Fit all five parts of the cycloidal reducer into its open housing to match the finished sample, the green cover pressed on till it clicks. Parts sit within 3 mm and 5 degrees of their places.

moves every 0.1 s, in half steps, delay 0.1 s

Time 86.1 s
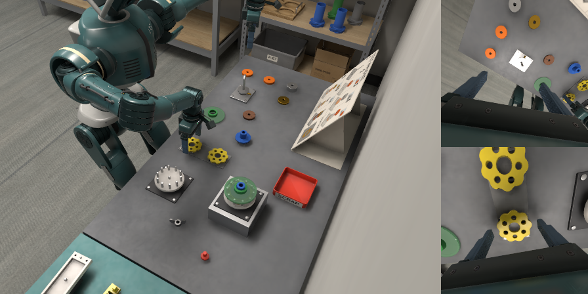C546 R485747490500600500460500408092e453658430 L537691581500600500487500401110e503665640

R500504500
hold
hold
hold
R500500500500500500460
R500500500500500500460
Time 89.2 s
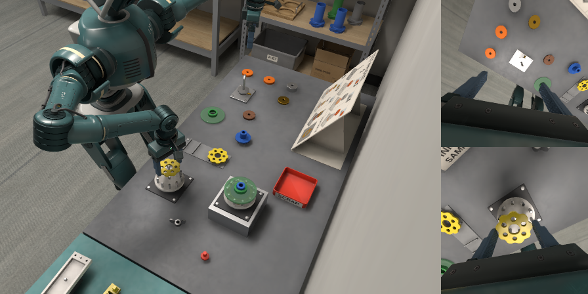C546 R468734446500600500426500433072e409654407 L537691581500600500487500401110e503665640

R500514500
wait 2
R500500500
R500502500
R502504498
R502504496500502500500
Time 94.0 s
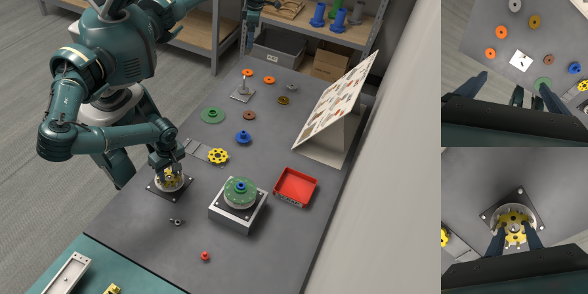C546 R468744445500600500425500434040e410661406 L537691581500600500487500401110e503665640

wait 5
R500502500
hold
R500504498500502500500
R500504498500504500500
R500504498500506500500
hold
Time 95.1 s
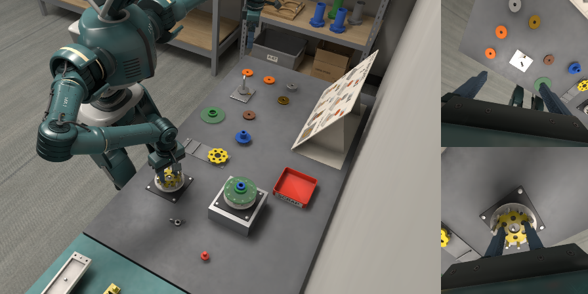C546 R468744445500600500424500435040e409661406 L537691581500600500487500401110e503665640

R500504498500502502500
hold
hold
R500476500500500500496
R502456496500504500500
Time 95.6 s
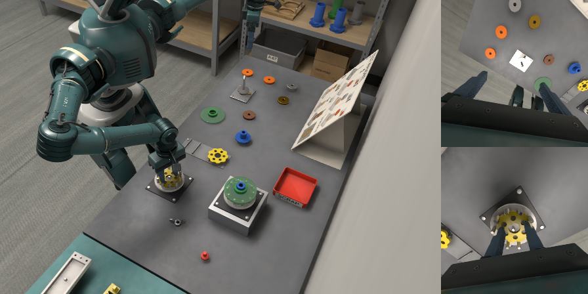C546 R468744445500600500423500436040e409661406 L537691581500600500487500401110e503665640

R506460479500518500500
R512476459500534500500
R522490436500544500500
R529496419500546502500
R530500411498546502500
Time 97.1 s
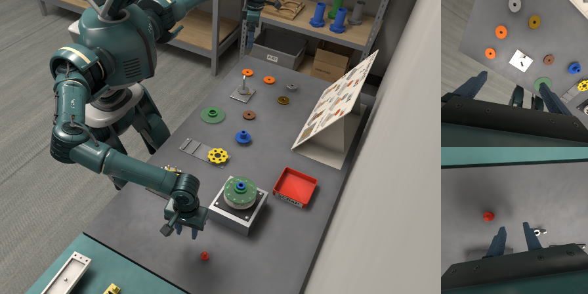C546 R488738386500600500406500535036e418664407 L537691581500600500487500401110e503665640

R524508430498540500500
R516506454498532500500
R510504475498524500500
hold
R502500498500504498500
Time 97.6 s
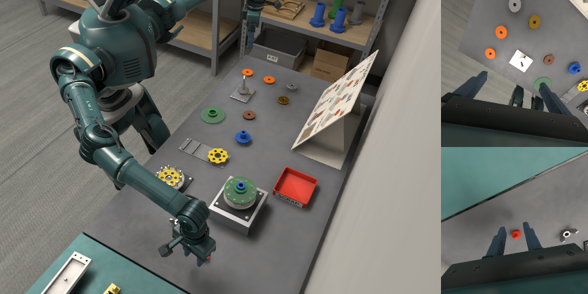C546 R493740371499600500423500564036e432670412 L538691581500600500487500401110e503665640

hold
hold
R511500511
R520502522500504502500
R527506532500508502500
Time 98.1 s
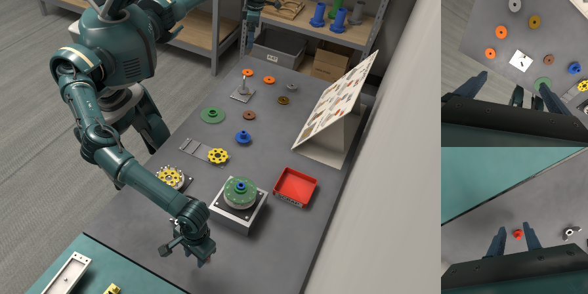C546 R493740371500600500424500565036e432670412 L537691581500600500487500401110e503665640

R527512534500508500500
R520518524500508500500
R511522513500508500500
R505524506
R502524502500502500500
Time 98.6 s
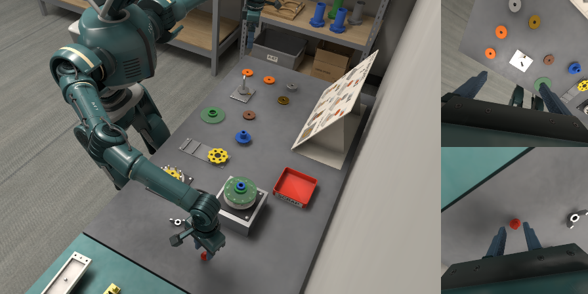C546 R500744378500600500430500571036e436672414 L537691581500600500487500401110e503665640

R500520500
R500514500
R500508500
hold
R500500500
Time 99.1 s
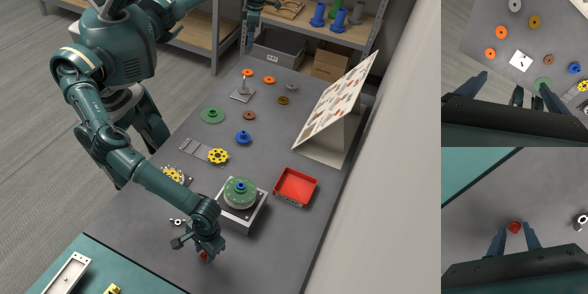C546 R500748378499600500430500572036e437674415 L537691581500600500487500401110e503665640

hold
R500498500500500500464
hold
hold
hold
hold
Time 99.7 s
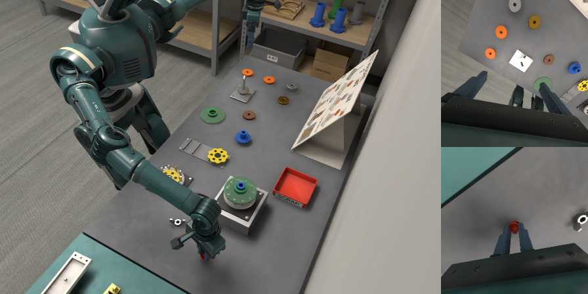C546 R500748379500600500430500572017e437674415 L537691581500600500487500401110e503665640

hold
hold
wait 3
R500490500
R498476502500496500500
R495468511500482500500e483468490 Le500502500
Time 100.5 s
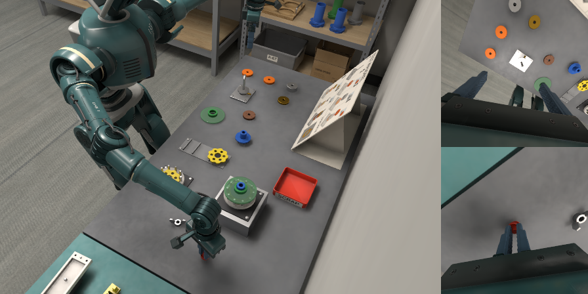C546 R500747379500600500430500571011e437674415 L538691581500600500487500401110e503665640

R490466521500464500500
R483468536500452500500
R476470548500446500500
R473474557502442500500
R470478563502442500500
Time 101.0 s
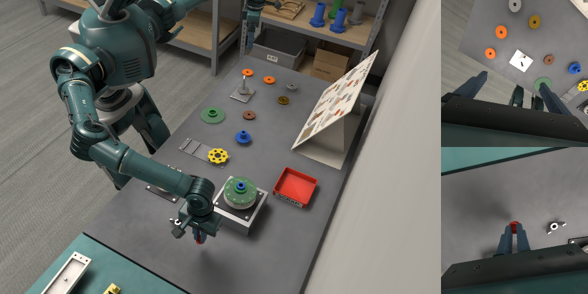C546 R495738388500600499407500538011e427665410 L537691581500600500487500401110e503665640

R468482565502444500500
R468482567500444502500
R468484569500442502500
R468488569502444500500e467486495
R466490569502444500500
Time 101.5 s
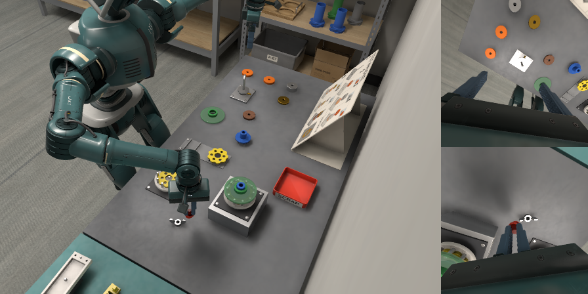C546 R487733406500600499401500483011e414660407 L538691581500600500487500401110e503665640

R466490569500444502500
R466492569500444502500
R468494569502444500500
R470496567502444500500
R470498567500444500500
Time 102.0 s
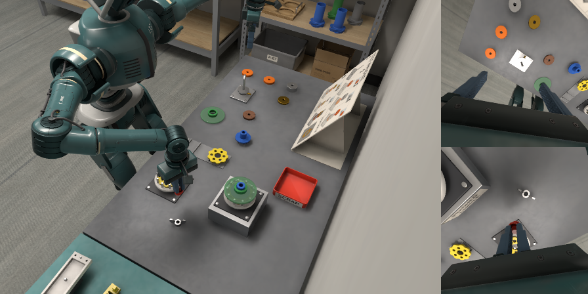C546 R478731426500600499425500434011e407658406 L537691581500600500487500401110e503665640

R470500565500444500500e496492500
R471502559502444502500e502492502
R475504551502446502500e504498502
R480508542500452500500
R487510529500460500500
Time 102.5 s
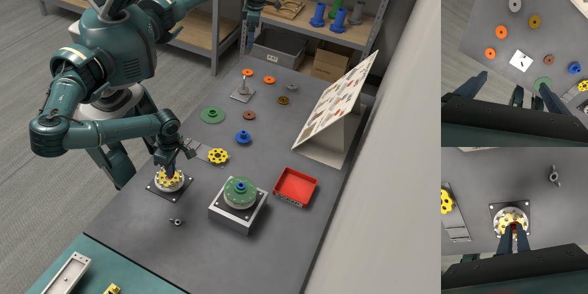C546 R470732442500600500469500405011e406657406 L537691581500600500487500401110e503665640

R492512517502468500500
R497518508502482500500
R498522502
R500516500
hold
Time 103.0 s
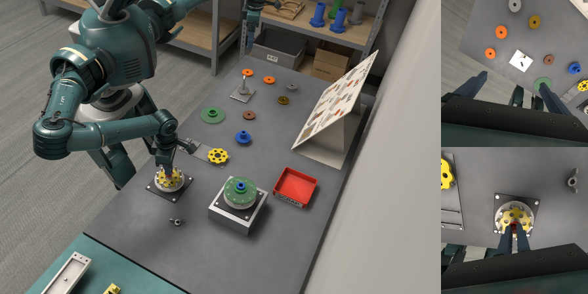C546 R468736445500600500488500401011e408659406 L538691581500600500487500401110e503665640

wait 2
R500502500
R500506500
R500510500
R500510500
R500510500
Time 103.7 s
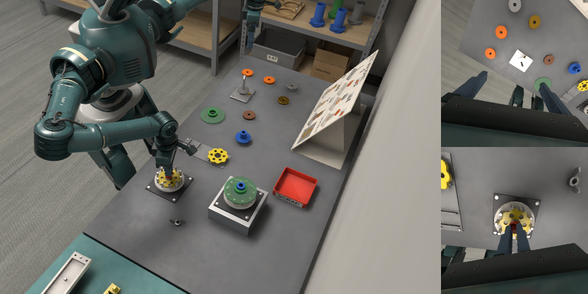C546 R468738445500600500487500401011e408660406 L537691581500600500487500401110e503665640

R500512500
R500512500
R500508500
R500506500
R500508500
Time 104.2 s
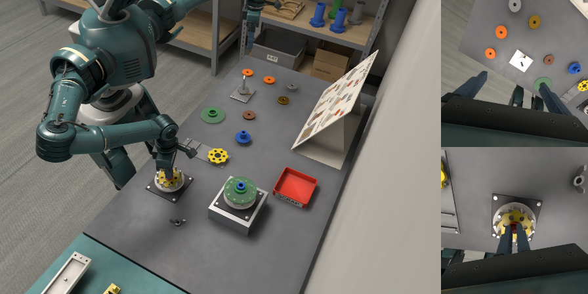C546 R468740445500600500487500401011e409661405 L537691581500600500487500401110e503665640

R500508500
R500508500
R500510500
R500500500
hold
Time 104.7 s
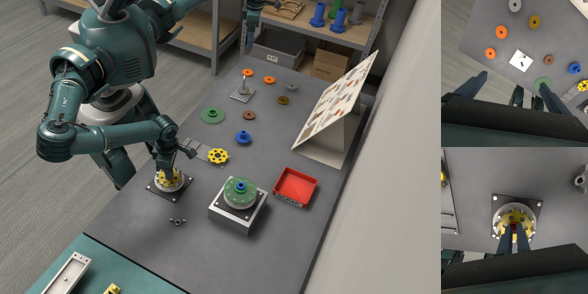C546 R468741445500600500487500401011e409662405 L537691581500600500487500401110e503665640

hold
hold
hold
hold
R500500500500500500510
hold
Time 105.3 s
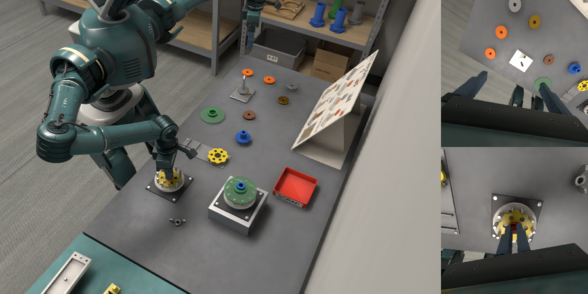C546 R468741445500600500487500401011e409662405 L537691581500600500487500401110e503665640

hold
hold
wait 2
R500484500500500500540
R504468502500500500540
R522466516500504500540
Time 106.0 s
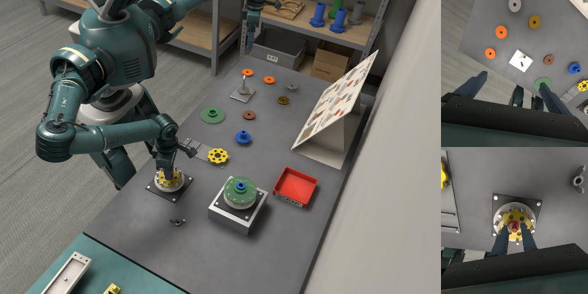C546 R469739445500600500487500401030e408661405 L538691581500600500487500401110e503665640

R543476532500508500540
R561488547498508502540
R571498556498508502540
R576504557500508500500e594492538
R575506555502508498500e586498542
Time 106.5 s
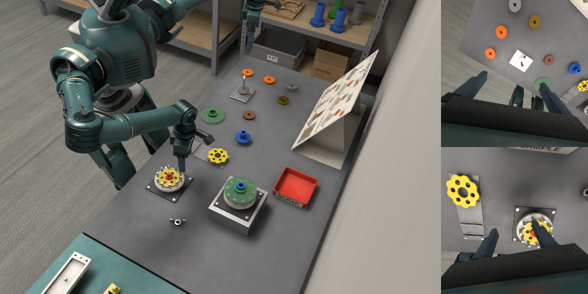C546 R483735457499600499481499402075e425658410 L538691581500600501487500401110e503665640

R573510556500508500500e583504547
R574510558500508500500
R569508554500508498500
R561508547500508498500
R545508534500506498500
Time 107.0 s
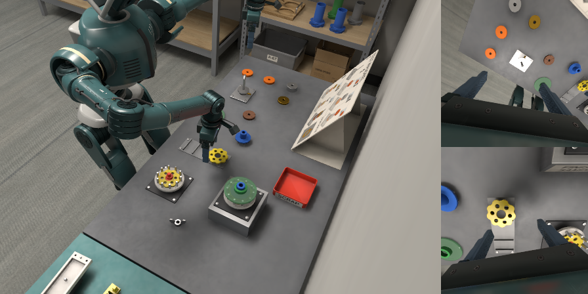C546 R503737472499600499473499404093e447659424 L538691581500600500487500401110e503665640

R532506523500506498500
R517502512
hold
hold
hold
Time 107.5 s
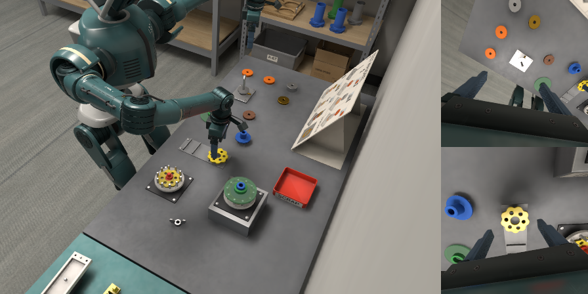C546 R509738477500600499470499405093e454661430 L537691581500600500487500401110e503665640

hold
R500518498500502500500
R500536498
R498540500
R498532502502502500500
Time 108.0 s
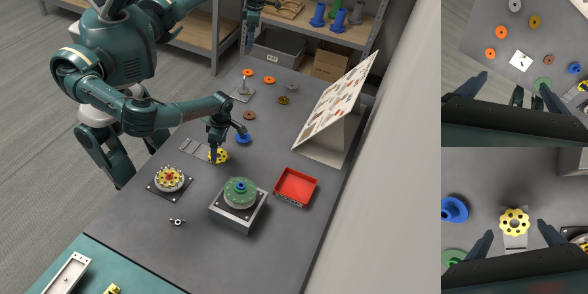C546 R509742477500600499469499405093e454663430 L537691581500600500487500401110e503665640

R500524500
R500518500500500500500
R500514500
R500510500
hold
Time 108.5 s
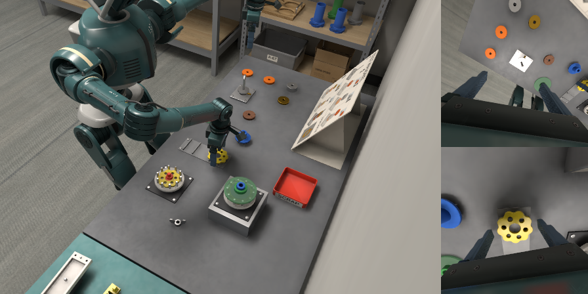C546 R509749477500600500468500405093e455667430 L538691581500600500487500401110e503665640

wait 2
R500500500500500500460
R500500500500500500460
R500500500500500500460
R500500500500500500460
R500500500500500500460
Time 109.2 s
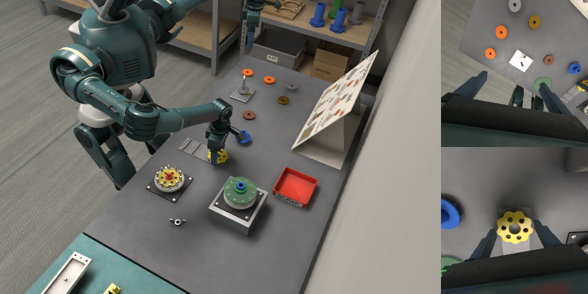C546 R509749477500600500468500405079e455667430 L537691581500600500487500401110e503665640

R500500500500500500490
R500500500500500500490
R500500500500500500490
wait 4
R500488500
R498474498
R485460489500498500500e485468487
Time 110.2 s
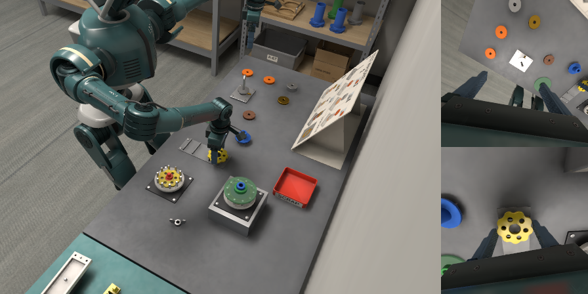C546 R509748477500600500468500405072e455667430 L538691581500600500487500401110e503665640

R470450477500494500500
R450452462500492500500
R433460450500492502500
R427468444500492502500
R424476443500492502500
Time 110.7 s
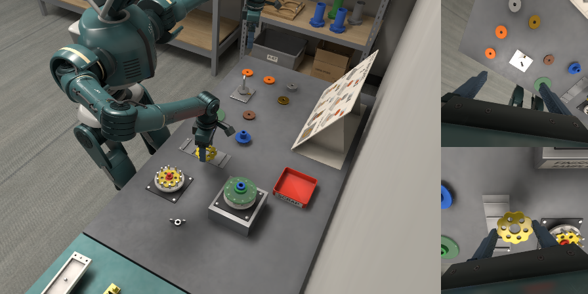C546 R496735467500600500474500403072e444658421 L537691581500600500487500401110e503665640

R422484441500492502500
R422488441500492502500e408494458
R427494446500492500500e409496466
R433500452500492500500
R446510461500494502500
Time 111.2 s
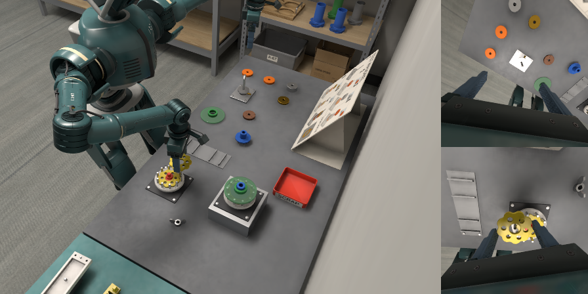C546 R476732451501600500482501402072e419656409 L537691581500600500487500401110e503665640

R461518469500494502500
R478524484
R493524495
R500516500
hold
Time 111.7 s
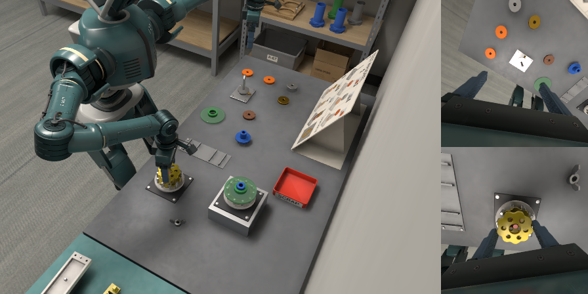C546 R468737446499600501485500401072e408660406 L537691581500600500487500401110e503665640

hold
hold
R500502500498500500500
R500506502
R500508502
R500510500
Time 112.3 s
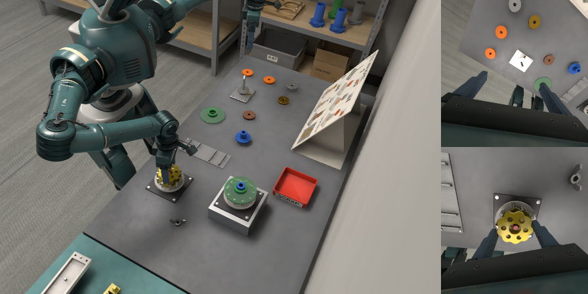C546 R468738446499600500485499401072e409661406 L537691581500600500487500401110e503665640

R500510500
R500508500
R500508500
R500508500
R500500500
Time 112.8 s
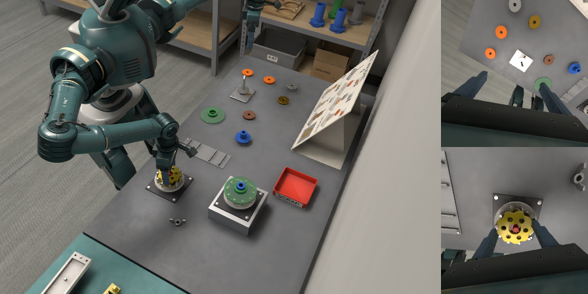C546 R468740446500600499485499401072e410662406 L537691581500600500487500401110e503665640

hold
hold
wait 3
R500500500500500500511
hold
hold
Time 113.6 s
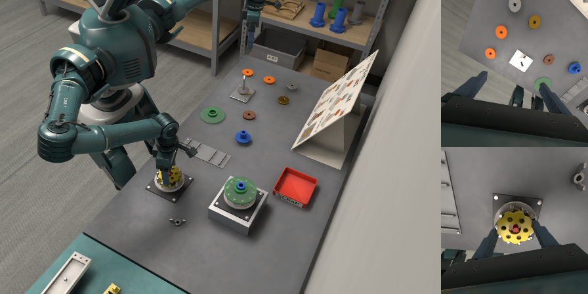C546 R468740446499600499485499401076e409662406 L537691581500600500487500401110e503665640

hold
hold
hold
R500488500500500500466
R504478504500500498500
R524474522499502490500
